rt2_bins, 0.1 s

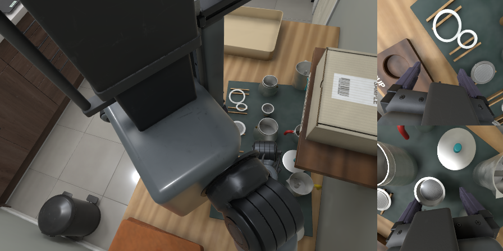R 272 -112 59, 25 1 -97, 1 -100 -1, 94. L 274 216 60, 25 1 -97, 1 -100 -1, 94. Base. Camera -37 -241 970, 14 43 -89, 83 -54 -13

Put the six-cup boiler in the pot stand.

0 128 128 128 128 128 128 0 128 128 128 128 128 128 0 130 125 129
